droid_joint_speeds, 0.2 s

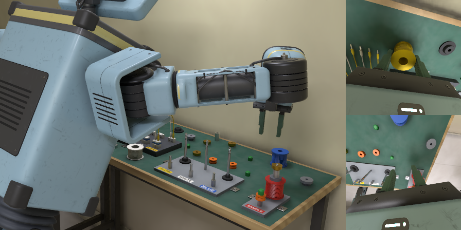R joints 131 54 -106 94 -82 85 -162, 537 -338 163, 0 0 -100, 35 -94 0, 42. L joints 114 34 -101 65 92 -77 32, 627 280 47, -1 1 -100, 0 -100 -1, 56. Torso joints 397. Base. Camera -593 -968 605, 70 64 -30, 68 -73 3

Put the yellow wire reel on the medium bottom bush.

[0.00, 0.01, 0.00, 0.01, 0.00, 0.00, 0.00, 0.62, 0.11, 0.05, 0.05, 0.12, 0.02, -0.13, 0.06, 0.58, 0.000, 0.000, 0.000, 0.00]
